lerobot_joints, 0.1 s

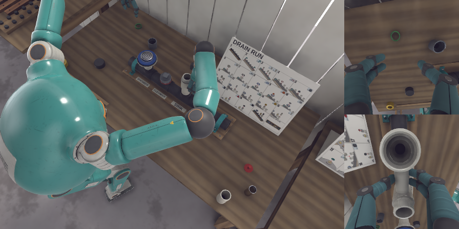R joints 131 58 -93 86 109 -85 -143, 567 -141 179, -2 0 -100, -96 -29 2, 23, tips 0 -20 144, 12 20 146, -12 20 146. L joints 135 83 -118 69 -64 79 -78, 585 463 165, 1 0 -100, 9 -100 1, 69, tips 0 44 145, 12 -43 146, -12 -42 146. Torso joints 354. Base. Camera 128 -568 1101, 26 37 -89, 82 -57 1
{"right_j1.pos": 131.2, "right_j2.pos": 58.1, "right_j3.pos": -93.0, "right_j4.pos": 86.0, "right_j5.pos": 109.4, "right_j6.pos": -85.1, "right_j7.pos": -143.5, "right_grip.pos": 18, "right_thumb_x.pos": 0.0, "right_thumb_y.pos": -19.8, "right_thumb_z.pos": 144.2, "right_index_x.pos": 11.5, "right_index_y.pos": 19.9, "right_index_z.pos": 146.4, "right_middle_x.pos": -11.5, "right_middle_y.pos": 20.0, "right_middle_z.pos": 146.4, "left_j1.pos": 135.4, "left_j2.pos": 82.7, "left_j3.pos": -117.6, "left_j4.pos": 69.0, "left_j5.pos": -63.7, "left_j6.pos": 79.0, "left_j7.pos": -78.1, "left_grip.pos": 55, "left_thumb_x.pos": 0.0, "left_thumb_y.pos": 43.7, "left_thumb_z.pos": 145.3, "left_index_x.pos": 11.5, "left_index_y.pos": -42.7, "left_index_z.pos": 146.3, "left_middle_x.pos": -11.5, "left_middle_y.pos": -42.3, "left_middle_z.pos": 146.2, "t1.pos": 353.9, "forward.pos": 0.0, "left.pos": 0.0, "turn_left.pos": 0.0}

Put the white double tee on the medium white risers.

{"right_j1.pos": 129.5, "right_j2.pos": 57.9, "right_j3.pos": -93.2, "right_j4.pos": 86.3, "right_j5.pos": 108.3, "right_j6.pos": -83.6, "right_j7.pos": -143.4, "right_grip.pos": 6, "right_thumb_x.pos": 0.0, "right_thumb_y.pos": 17.8, "right_thumb_z.pos": 119.9, "right_index_x.pos": 11.5, "right_index_y.pos": -15.0, "right_index_z.pos": 128.4, "right_middle_x.pos": -11.5, "right_middle_y.pos": -15.0, "right_middle_z.pos": 128.4, "left_j1.pos": 135.3, "left_j2.pos": 82.5, "left_j3.pos": -117.6, "left_j4.pos": 68.7, "left_j5.pos": -63.6, "left_j6.pos": 79.0, "left_j7.pos": -78.2, "left_grip.pos": 55, "left_thumb_x.pos": 0.0, "left_thumb_y.pos": 44.0, "left_thumb_z.pos": 145.3, "left_index_x.pos": 11.5, "left_index_y.pos": -43.0, "left_index_z.pos": 146.3, "left_middle_x.pos": -11.5, "left_middle_y.pos": -42.6, "left_middle_z.pos": 146.3, "t1.pos": 353.8, "forward.pos": 0.1, "left.pos": -0.2, "turn_left.pos": 0.0}
